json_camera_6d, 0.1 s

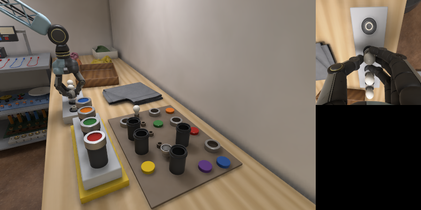R -445 -69 916, -1 88 47, -93 17 -34, 28, tips 0 -24 175, 30 10 175, 0 28 178, -30 11 175. Camera 1279, 2 -89 -46
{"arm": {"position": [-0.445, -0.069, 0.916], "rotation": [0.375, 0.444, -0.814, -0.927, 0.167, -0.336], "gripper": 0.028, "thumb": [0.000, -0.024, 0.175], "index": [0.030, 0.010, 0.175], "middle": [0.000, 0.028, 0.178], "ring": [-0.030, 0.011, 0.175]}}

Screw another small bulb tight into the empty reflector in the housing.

{"arm": {"position": [-0.446, -0.066, 0.910], "rotation": [-0.008, 0.463, -0.886, -1.000, -0.019, -0.001], "gripper": 0.014, "thumb": [0.000, -0.005, 0.168], "index": [0.030, 0.010, 0.175], "middle": [0.000, 0.014, 0.174], "ring": [-0.030, 0.010, 0.174]}}
